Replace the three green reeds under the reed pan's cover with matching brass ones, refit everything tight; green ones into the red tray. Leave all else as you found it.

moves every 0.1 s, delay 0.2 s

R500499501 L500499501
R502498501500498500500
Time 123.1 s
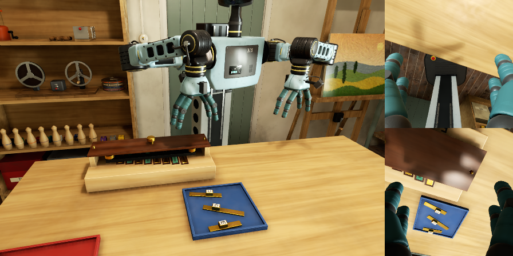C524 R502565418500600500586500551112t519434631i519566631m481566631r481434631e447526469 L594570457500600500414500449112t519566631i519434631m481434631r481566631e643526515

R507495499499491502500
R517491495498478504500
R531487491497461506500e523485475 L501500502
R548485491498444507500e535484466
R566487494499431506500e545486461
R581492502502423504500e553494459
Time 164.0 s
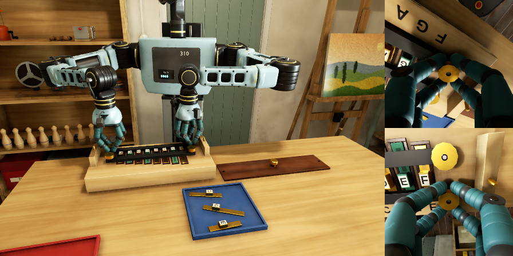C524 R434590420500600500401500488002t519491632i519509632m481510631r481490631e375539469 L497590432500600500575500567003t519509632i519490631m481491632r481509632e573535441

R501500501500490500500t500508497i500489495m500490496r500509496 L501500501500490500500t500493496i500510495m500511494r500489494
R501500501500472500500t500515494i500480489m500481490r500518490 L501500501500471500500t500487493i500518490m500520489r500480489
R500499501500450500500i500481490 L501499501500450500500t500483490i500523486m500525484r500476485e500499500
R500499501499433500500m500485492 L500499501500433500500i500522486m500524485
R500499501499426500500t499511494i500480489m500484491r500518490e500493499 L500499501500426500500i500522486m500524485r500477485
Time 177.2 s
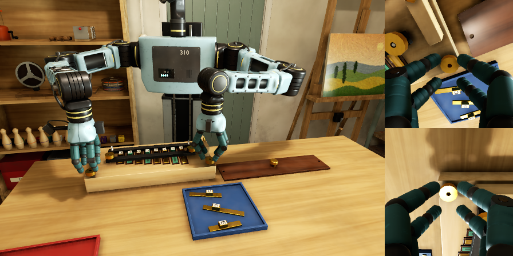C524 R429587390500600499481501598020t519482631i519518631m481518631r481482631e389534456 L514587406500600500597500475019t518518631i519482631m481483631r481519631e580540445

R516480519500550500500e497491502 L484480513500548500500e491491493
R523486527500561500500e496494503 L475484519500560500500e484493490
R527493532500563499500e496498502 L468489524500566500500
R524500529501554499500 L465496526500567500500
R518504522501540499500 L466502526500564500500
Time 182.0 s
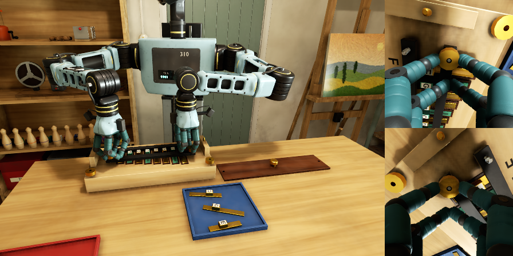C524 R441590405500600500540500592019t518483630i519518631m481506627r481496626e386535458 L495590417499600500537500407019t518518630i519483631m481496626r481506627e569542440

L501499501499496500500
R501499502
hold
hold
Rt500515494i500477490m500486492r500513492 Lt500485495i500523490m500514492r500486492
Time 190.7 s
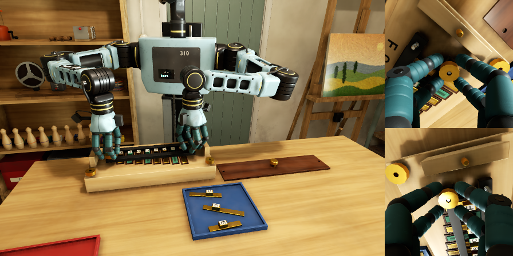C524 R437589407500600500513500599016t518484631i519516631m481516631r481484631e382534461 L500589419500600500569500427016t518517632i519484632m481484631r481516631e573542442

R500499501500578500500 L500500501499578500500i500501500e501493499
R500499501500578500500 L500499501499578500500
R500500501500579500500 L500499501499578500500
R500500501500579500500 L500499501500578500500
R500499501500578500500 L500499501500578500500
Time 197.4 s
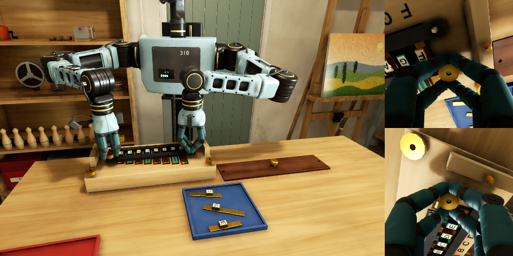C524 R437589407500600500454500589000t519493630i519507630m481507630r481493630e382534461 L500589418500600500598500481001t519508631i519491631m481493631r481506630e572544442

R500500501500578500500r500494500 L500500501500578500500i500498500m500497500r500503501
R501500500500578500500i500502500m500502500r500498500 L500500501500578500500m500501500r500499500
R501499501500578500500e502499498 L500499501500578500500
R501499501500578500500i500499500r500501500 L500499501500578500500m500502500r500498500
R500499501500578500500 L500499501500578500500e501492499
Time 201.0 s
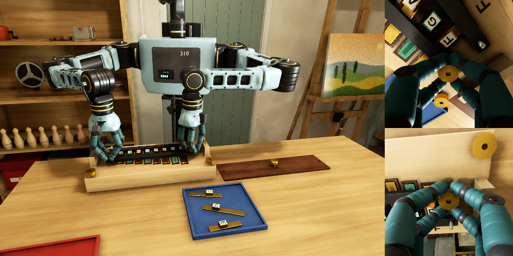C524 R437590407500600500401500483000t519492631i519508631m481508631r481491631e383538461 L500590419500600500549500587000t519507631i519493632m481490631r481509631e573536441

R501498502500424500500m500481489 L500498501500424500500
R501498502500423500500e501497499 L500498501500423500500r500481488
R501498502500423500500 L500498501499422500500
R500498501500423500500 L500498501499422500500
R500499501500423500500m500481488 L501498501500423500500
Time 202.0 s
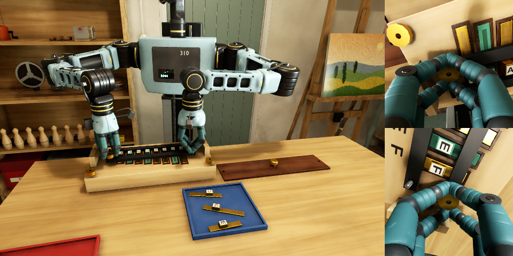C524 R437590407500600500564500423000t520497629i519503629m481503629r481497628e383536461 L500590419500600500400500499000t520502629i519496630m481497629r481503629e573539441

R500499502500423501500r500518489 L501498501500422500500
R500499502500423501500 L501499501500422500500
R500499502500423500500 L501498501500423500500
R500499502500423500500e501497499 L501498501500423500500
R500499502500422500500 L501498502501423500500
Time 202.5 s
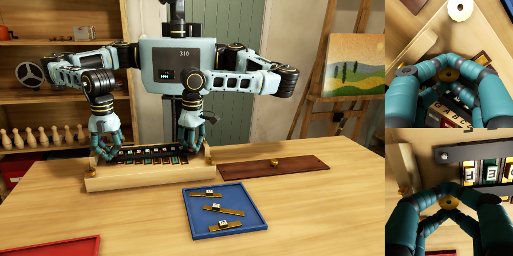C524 R437590407500600500598500521000t520497629i519503630m481503629r481497628e383535461 L500590419499600500455499410000t520502629i519496630m481497629r481503629e573540442

R500499501500422500500 L501499502501423500500
R500499501499422500500 L501499502501423500500
R500499501499423500500e501499499 L501499502500423500500
R500499501499423500500i500478487 L501499502500423500500
R500499501500427500500 L501498502500426500500
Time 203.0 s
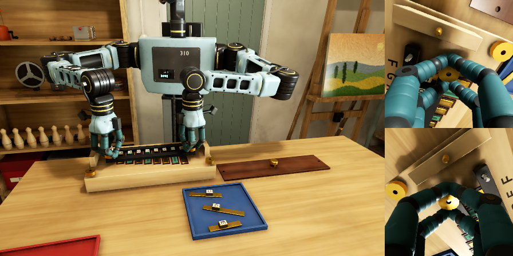C524 R437590407500600500525500597000t520497629i519503630m481503629r481497629e383534461 L500590419500600500559500419000t520502629i519496630m481497629r481503629e573542442

R500499501500447500500 L500499502500447500500
L500499502500470500500
R500499501499489500500i500478486
Rt499509495i500481489m500484491r500515491
Rt499507497i500485492m500488494r500512494
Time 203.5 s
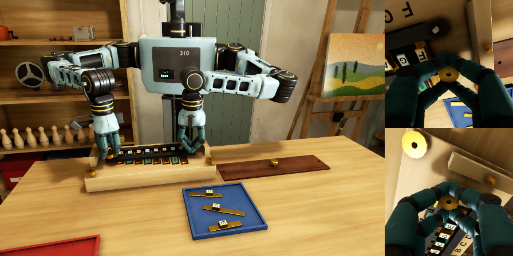C524 R437590407500600500442500581000t520498629i519504630m481503629r481497629e383534461 L500590419500600499600500494000t520501629i519496630m481497629r481503629e572544442

R500499501500500500500t499508496i500484491m500487493r500513493
R500498501500501500500t499506497i500486492m500489494r500511494 L500498502500502500500t499489494i500519489m500516491r500483490
R500498501500503500500t499499500i500496497m500498498r500502498 L500497502500504500500t499498498i500508495m500506496r500494496
R500497501500517500500t499491501i500507500m500508501r500492501e501498499 L500497502500518500500t499509501i500495500m500493501r500507501
R500497501500540500500t499488502i500511501m500512502r500488502 L500497502500540500500t499513502i500490501m500488502r500512502
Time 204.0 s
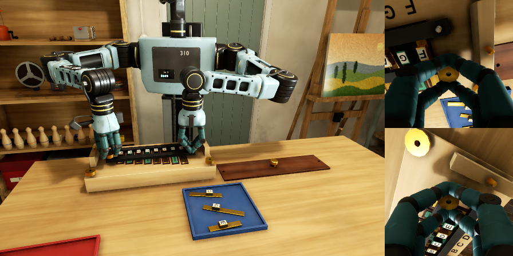C524 R437590407500600500440500580000t520497629i519503630m481503629r481497629e382534461 L500590419500600500600500497000t520502629i519496630m481497629r481503629e572544442

R500497501500560500500t499489502i500513502m500512502r500488503 L501497502500561500500t499514502i500489502m500487503r500512502
R500499501500572500500i500511502m500509502r500490503e501499499 L501499501500573500500t499509501i500490501m500489502r500510501
R500500501500576500500t500499501i500505501m500503501r500495502 L500500501500577500500t500502500i500497500r500503500
R501500501500578500500i500501500r500499500 L500500500500578500500t500499500m500499500
R501499501500578500500t500501500i500498500m500499500r500502499 L500499501500578500500m500502500r500498500
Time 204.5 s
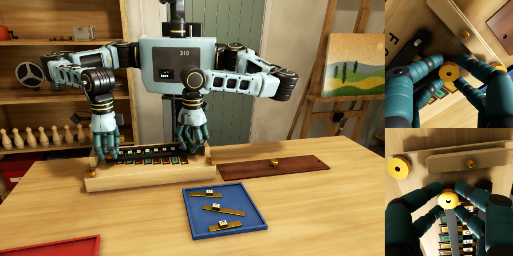C524 R437589407500600500502500600015t518485631i519516631m481516631r481484632e383534461 L500589419500600500576500435016t519516631i519484631m481484631r481516631e573543442

R501499501500578500500e501500499 L501499501500578500500i500501500
R500499501500578500500m500499500 L501499501499578500500m500502500e501492499
R500499501500579500500 L500499501499578500500
R500499501500579500500 L500499501499578500500
R500500501500578500500 L500500501500578500500
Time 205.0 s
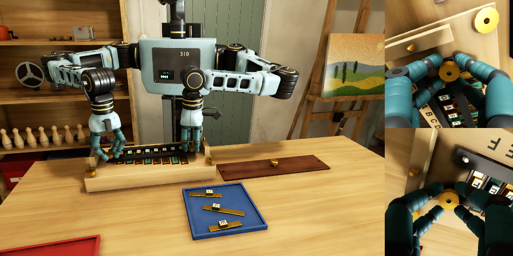C524 R437589407500600500590500543013t518486631i519515631m481515631r481485631e383534461 L500589419500600500476500403014t519515631i519485631m481485631r481515631e573541442

R500500501499578500500 L500500501500578500500
R500500501499578500500 L500500501500578500500
R500499501499578500500 L500499501500578500500
R500499501500578499500e500500500 L501499501500579500500
R501499501500578499500 L501499501500579500500
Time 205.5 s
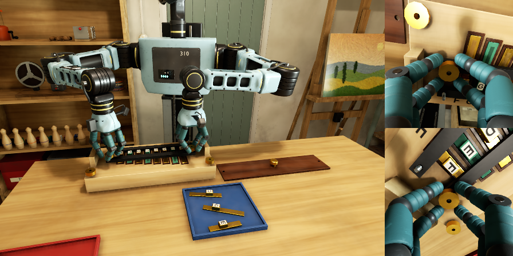C524 R437589407499600500578500438013t518486631i519515631m481515631r481485631e383535461 L500589419500600500403500478014t519515631i519485631m481485631r481514631e573539441

R501499501500578500500 L501499501500578501500
R500499501500578500500 L500499501500578501500
R500500501500579500500 L500500501500578500500
R500500501499579500500e500501500 L500500501499578500500
R500500501500579500500 L500500501499578500500e499493499
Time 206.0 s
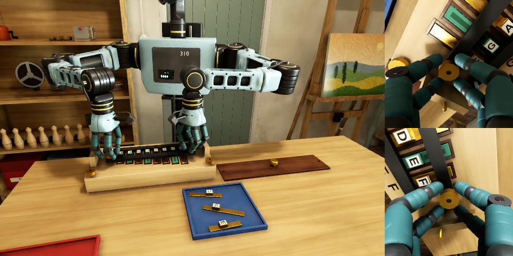C524 R437589407500600500480500402013t518486631i519515631m481515631r481485631e383536461 L500589419500600500437500578014t519515631i519485631m481485631r481514631e573537441

R500499501500578500500 L501500501500578500500
R501500502500578500500 L501500501500578500500
R501501502500565500500 L501501501500565500500
R500501501499541500500 L500501501500542500500
hold
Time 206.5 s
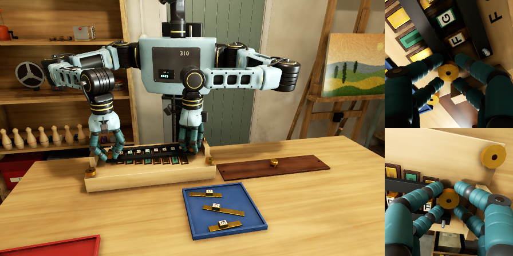C524 R437589407500600500403500474013t518486631i519515631m481515631r481485631e383536461 L500589419500600500541500591014t519515631i519485631m481485631r481514631e573535441

R500500501500506500500
hold
hold
R500499501500498500500t500505500i500495500m500494500r500505500 L501499501500498500500t500495500i500504500m500505500r500495500
R500499501500496500500 L500499501500496500500
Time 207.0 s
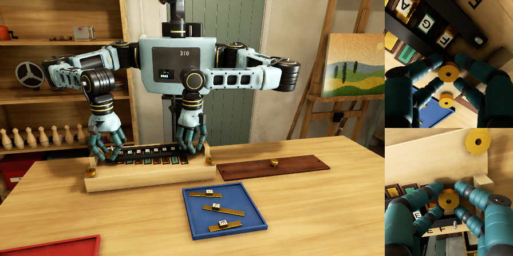C524 R437590407500600500400500500013t518486631i519515631m481515631r481485631e383537461 L500590419500600500563500578014t519515631i519485631m481485631r481514631e573535441

R500499501500494500500t500505500i500495500m500494500 L500499501500494500500t500495500i500504500m500505500r500495500
R500499501500494500500t500506500i500494500m500494500r500505500 L500500501500494500500t500495500i500504500m500505500r500495500
R500500501499494500500t500506500i500495500m500494500r500505500 L500500501500494500500t500495500i500504500m500505500r500495500
R500500501499490500500i500497499r500505500 L500500501500490500500t500495500i500504500m500505500r500495500
R500500501500471500500t500504498i500495498m500495498r500504499 L500499501500471500500t500501500i500505500m500499500
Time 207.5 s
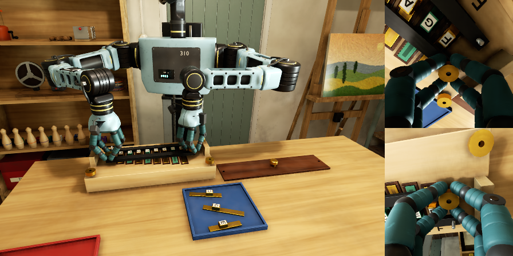C524 R437589407500600500400500494001t519492632i519509632m481508632r481491631e383537461 L500589419500600500558500581002t519508631i519490631m481491631r481509631e573535441

R500500501500450501500t500509495i500486493m500486493r500512494 L500500501500450500500i500505500m500499499
R500499501500433501500t500512493i500480490m500481489r500518490 L500500501500433500500t500492497i500509496m500512495r500490495
R501499501500426500500t500513493i500479488m500480488r500520489e501497499 L501500501500426500500t500485493i500516491m500522489r500482490
R501499501500424500500t499513493i500477487m500479487r500521488 L501499501500424500500t500481490i500522486m500528484r500476485
R501499501500423500500t499514492i500475485m500477485r500523486 L501499501500423500500i500522486m500525485r500476485
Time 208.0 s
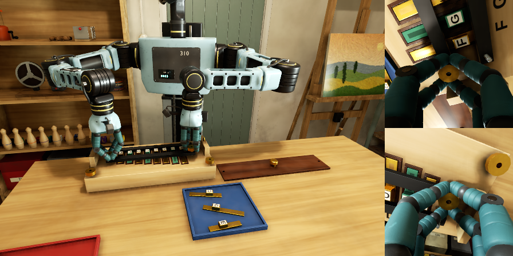C524 R437590407500600500419500441000t519496630i519507631m481504631r481493631e383537461 L500590419500600500506500600000t519506631i519494631m481493631r481505631e573536441

R500499502500423500500e500495499 L500499501500423500500i500522486
R500499502500423500500t500515492m500477485r500524486 L500499501500422500500
R500499501500423500500 L500499501500422500500
R500499501500422500500 L501499501499423500500
R500499501500422500500 L500499501499423500500
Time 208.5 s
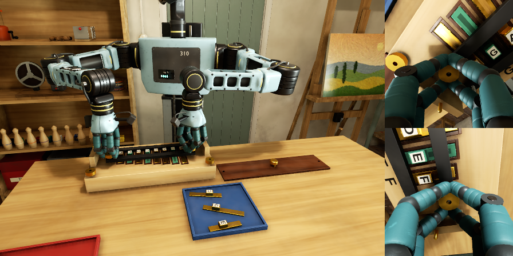C524 R437590407500600500514500401000t519496630i519507631m481504631r481494631e383536461 L500590419500600500414499551000t519505630i519494630m481494631r481505631e573538441

R500499501500422500500e501497499 L500499501500423500500
R501499501500423501500 L500499501500423500500
R500499502500423501500 L501499501500423500500
R500499502500423501500 L501499501500423500500
R500499502500423500500e501497499 L501499501501422500500e498501499
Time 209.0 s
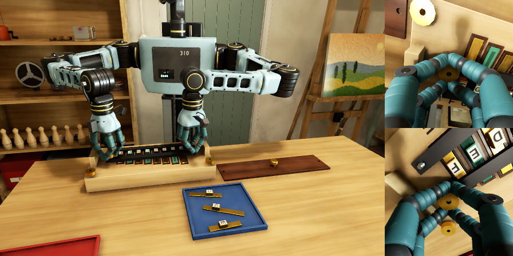C524 R437590407500600500595500468000t519496630i519507631m481504631r481493631e383535461 L500590419500600500415499447000t519505630i519494630m481496630r481502630e573540442

R500499501500423500500 L501499501501422500500
R500499501500423500500 L501499501500422500500
R500499501500422500500 L501499501500423500500
R500499501500422500500r500521487e501498499 L501499501500423500500
R500499501500423500500m500480487 L501499501501423500500
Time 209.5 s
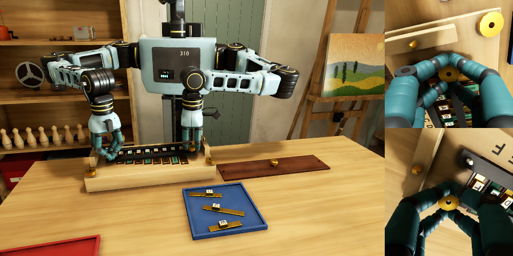C524 R437590407500600500572500569000t520498629i519505630m481501629r481495630e382534461 L500589419500600500509500400000t519505630i519494630m481496630r481502629e573541442

R500499501499423500500 L500499501501423500500
R500499501499423500500e501498499 L500500502501423500500
R500499501499427500500 L500500502500427500500
R500499501500447501500 L501500501500447500500
L501499501500470500500t499487493
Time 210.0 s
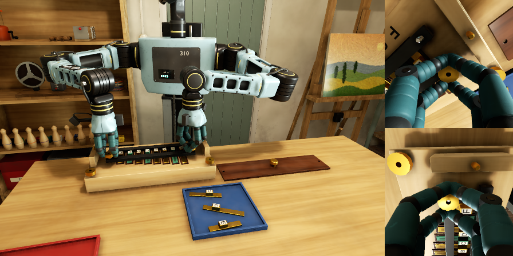C524 R437590407500600500472500596000t520499629i519505630m481501629r481495630e382534461 L500589419500600500592500461000t520503629i519496629m481496630r481502629e573543442

R501499501500489500500
Rt499510495i500480489m500483490r500519489 L500499502
Rt499508496i500484491m500486492r500515491 Lt499489494i500517490m500519489r500483490
hold
Rr500515492 Lt499487493i500519488m500521487r500481488
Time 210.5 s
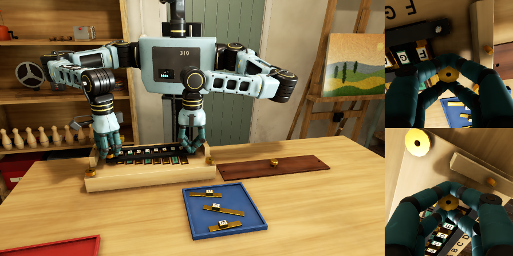C524 R437589407500600500440500580000t520499629i519505630m481501629r481495630e383533461 L500589419500600500600500497000t520502629i519496629m481496630r481502629e572544442

R500497501i500483491 L501498501i500520488m500522487r500480487
R500495501 L500495501m500522486
R500490501 L500490501
R500486501 L500485502t499491496i500514492m500516491r500486492
R501484499500502500500 L501484499500501500500
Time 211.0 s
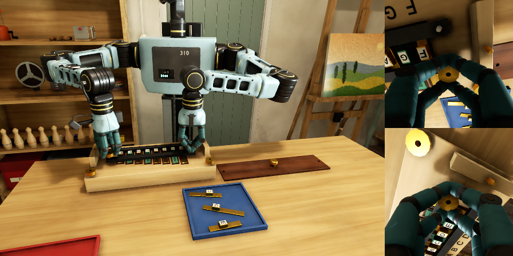C524 R437589407500600500440500580000t520499629i519505630m481501629r481495630e382533461 L500589419500600500600500497000t520502629i519496630m481496630r481502629e572544442

R501486495500506500500 L502487495
R503491488500511500500 L503492487500502500500
R505497479500518500500 L504497479500502500500
R505506475500520500500 L505506475500503500500
R505516476499519501500e519504487 L505516476
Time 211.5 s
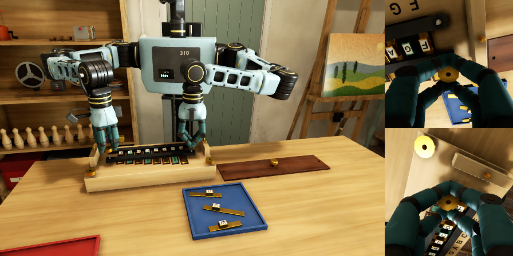C524 R437584404500600500446500584000t520499629i519505631m481501629r481495630e384532460 L500584416500600500600500496000t520502630i519496629m481496630r481502629e572542441

R504522482499514501500t499509495i500481489m500484491r500518490e515505490 L504523482i500515492m500517491r500485492
R502524490t499511494i500479487m500482489r500520488 L502524490499501500500t499489494i500517490m500519489r500483490
R501520497t499512493i500477485m500480487r500522486 L501520497t499487493i500520488m500522487r500480488
R500514500 L500513500t499491495i500514492m500516491r500486492
L500508501
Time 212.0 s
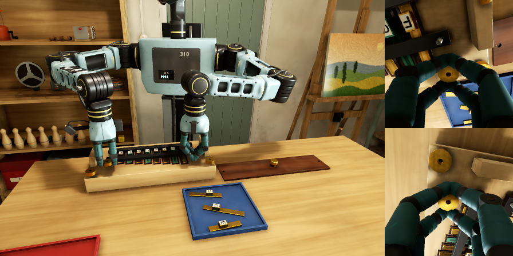C524 R439591396500600500465500594000t520499629i519505631m481501629r481495630e390533455 L502591408500600500600500493000t520502630i519495630m481496630r481502630e571544441

R500503501
hold
hold
hold
Ri500477486r500522487 L500499501t499492496i500514493m500515492
R500498501t499505496i500484490m500488492r500515491 Lt499497498i500508496m500509495r500492495
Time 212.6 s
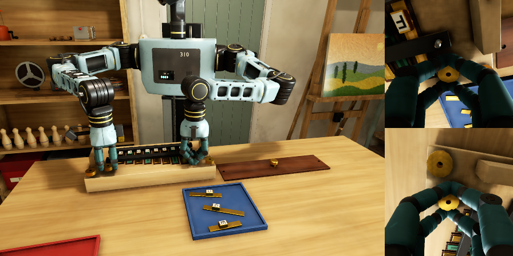C524 R439594396500600500465500594000t520499629i519505631m481501629r481495630e390535455 L502594408500600500600500493000t520502629i519495630m481496630r481502630e571546441

Rt499493501i500499498m500503499r500500498 L500498501t499507501i500497500m500496499r500505500
R500497501t499485503i500511501m500515502r500490501 L500497501t499514502i500489502m500488501r500514502
R501493502t499485503i500515502m500517503r500487502 L500492501t499515502i500487502m500485502r500515502
R501487502t499487502i500515502m500517503r500487502 L501487501t499513501i500488501m500486501r500514501
R500480502t500495501i500507501m500508501r500493501 L501480501t500505500i500494500m500494500r500506500
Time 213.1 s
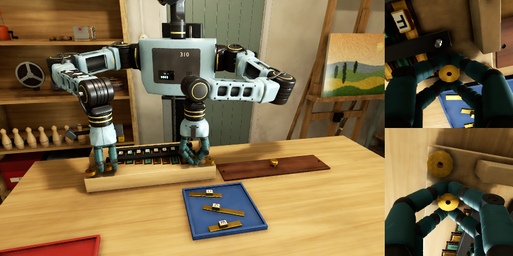C524 R439593396500600500465500594004t519489630i519509630m481508630r481490630e390535455 L502593408500600500600500493005t519511631i519490630m481490630r481510630e571546441

R500476501500502500500t500499500i500501500m500502500r500498500 L501476502500501500500t499500500i500499500m500499500r500501500
R500479502500508500500t500502500m500499500r500501500 L500479502500508500500t500498500
R500484502500516500500 L500485503500518500500
R499485504500531500500m500499500 L500488503500536500500e498490498
R499484506500545500500 L500487505500551500500
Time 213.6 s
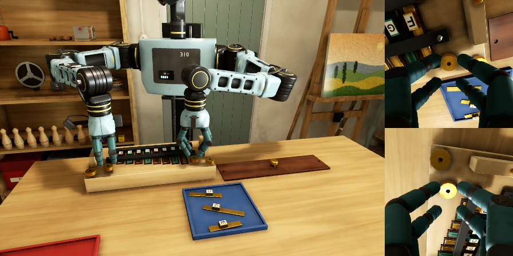C524 R439586396500600500470500595019t519482631i519518631m481518631r481482631e390532455 L502586408500600500599500488019t518518631i519483631m481482631r481518631e571543441

R498483509500557500500 L500485506500564500500
R497485513500564499500 L499485509500570500500
R496489516500568499500e490497506 L499487511500573500500
R495493519500569500500e488497509 L499490514500574500500
R494497521500569500500e486498510 L499495516499575500500
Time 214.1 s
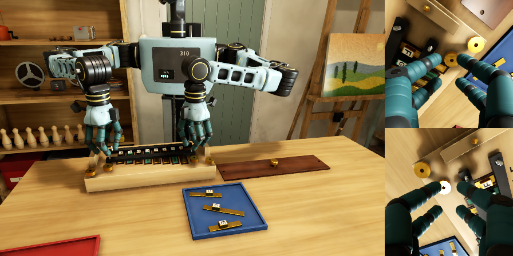C524 R438580399500600499538501593018t519483631i519518631m481518631r481483631e388530456 L502580410500600500563500422018t519517631i519483631m481483631r481517631e571539440

R494498523501569500500e486500511 L499498518499575500500
R494499523501570499500e486501511 L499499519500575500500
R494500523501570499500e487500511 L499499520500574500500
R494500523500570500500 L499499519500574500500
R494500523500569500500 L499500519500575500500
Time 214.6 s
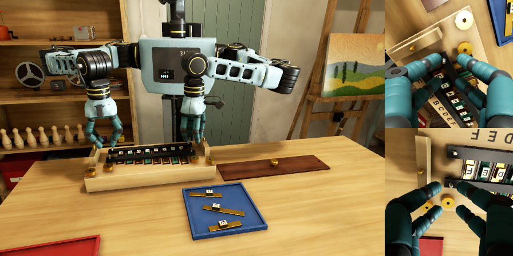C524 R436579407500600499598500520018t519483631i519518631m481518631r481483631e382529461 L501579417500600500462500407018t519517631i519483631m481483631r481517631e573537441

R495501523500569500500 L499500519500575500500
R495503522501569499500 L499500520500575500500
R495506519501567499500 L499499520500575500500
R496509516501562500500e492503509 L499500519500575500500
R497509511500550500500e495502506 L499501518500574500500
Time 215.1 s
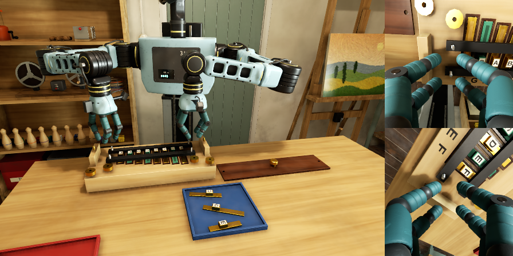C524 R433579416500600499571500429018t519483631i519518631m481518631r481483631e376530466 L500579424500600500401500487018t519517631i519483631m481483631r481517631e574537441

R499508507500536500500e497499503 L499503517500574500500
R500505504500521500500e499502500 L499507515500572500500e502503501
Re500501499 L499509512500568500500e502503501
L500509509500555500500e501501501
L500508506500541500500
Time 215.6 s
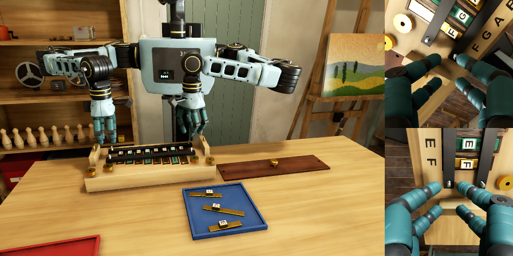C524 R432583420500600500520500402018t519483631i519518631m481518631r481483631e374531469 L500580431500600500439500580018t519517631i519483631m481483631r481517631e575537442

L500504503500524500500
L500502502
hold
hold
hold
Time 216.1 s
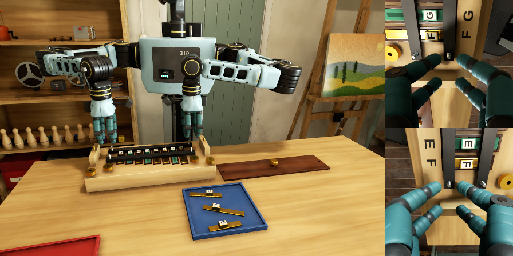C524 R432583420500600500519500402018t519483631i519518631m481518631r481483631e374531469 L500583433500600500482500598018t519517631i519483631m481483631r481517631e575538442

R500506501t500496500i500503500m500504500r500496500 L501506501t500504500i500496500m500496500r500504500
R500513501 L501513500
R501522501m500503500 L501522500m500497500
R501527501 L500527500
R501524501 L500524501
R501517501 L500517501
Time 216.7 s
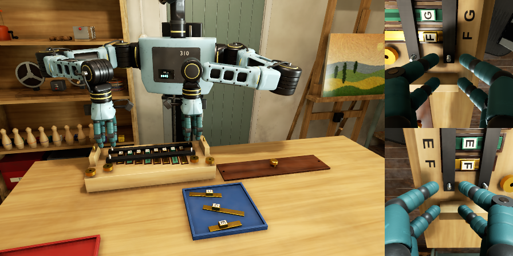C524 R432586420500600500519500402024t519480632i519520631m481521631r481480631e374532469 L500586433500600500482500598025t519521631i519480631m481479631r481521631e575539442

hold
L501503501
L501501501
hold
hold
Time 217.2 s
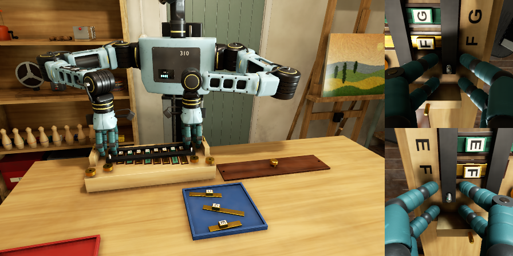C524 R432593420500600500519500402025t519479632i519521631m481521631r481479631e374535469 L499593432500600500482500598026t519521631i519479631m481479631r481521631e575542443

hold
R500500501t500506500i500494500m500494500r500506500 L500500501t500495500i500505500m500505500r500495500
R500501501
Rt500506500i500494500m500494500r500506500 Lt500495500i500505500m500505500r500495500
Rt500505500i500494500m500494500r500506500 Lt500495500i500505500m500505500r500495500
Rt500505498i500493498m500494498r500506498 Lt500495500i500505500m500505500r500495500
Rt500511495i500484493m500486494r500514494 Lt500497499i500504499m500504499r500496499
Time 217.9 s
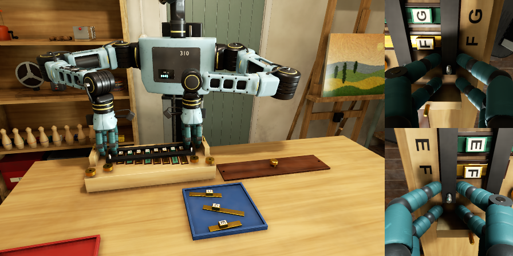C524 R432593420500600500519500402016t519484632i519516632m481516631r481484631e374535469 L500593432500600500482500598017t519517631i519483631m481483631r481517631e575542443

Rt500516492i500475487m500479489r500521489 Lt500491496i500514494m500512495r500488495
Rt500516492i500474486m500482489r500518489 Lt500486493i500523488m500519490r500480490
Rt500518492i500473486m500484491r500516491 Lt500484492i500526486m500520489r500480489
L501500501t500483492i500527486m500516491r500484491
hold
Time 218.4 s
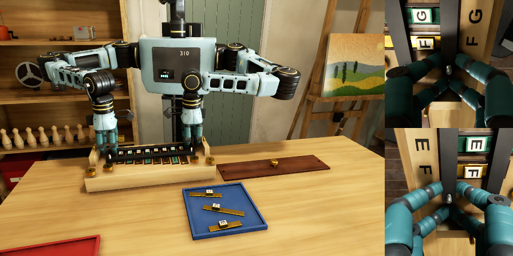C524 R432594420500600500519500402012t519486631i519514631m481505628r481495628e374535469 L500593432500600500482500598013t519514631i519485631m481494628r481506628e575542443

hold
Li500526487
hold
R500497500 L500498501
R500495500 L500495501
R500492501 L500492501
R501489501 L501489501
R501486501 L501486501
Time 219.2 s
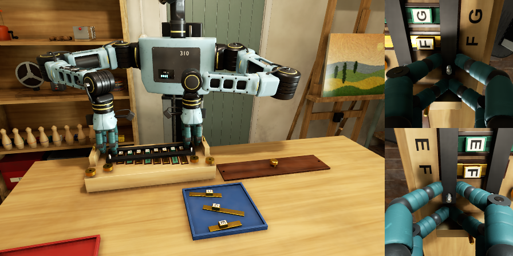C524 R432593420500600500519500402012t519487631i519514631m481505628r481495628e374535469 L500593432500600500482500598012t519514630i519486631m481495628r481505628e575542443

R501483501 L501483501
R500482501 L500482501
R500482502 L500483502
R499485508 L499486508
R498490514 L498490514
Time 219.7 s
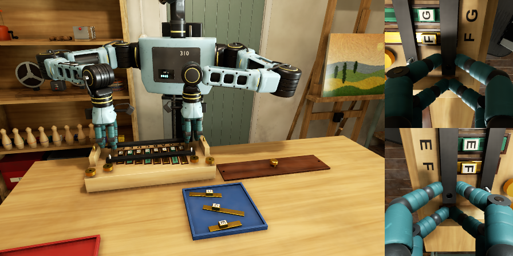C524 R433588420500600500519500402012t519487631i519514631m481505628r481495628e374533469 L500588432500600500482500598012t519514630i519486631m481495628r481505628e575540443

R497500522 L497500522
R496510526 L496510527
R496522522 L497522522
R498528514e495508508 L498528514
R499525506e498505503 L500525506
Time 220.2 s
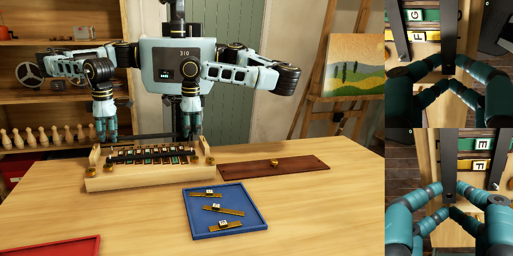C524 R431585425500600500519500402012t519487631i519514631m481505628r481495628e371532473 L499585438500600499482501598012t519514630i519486631m481495628r481505628e574539442

R500517502 L500518502
R501508501 L501509501
hold
hold
hold
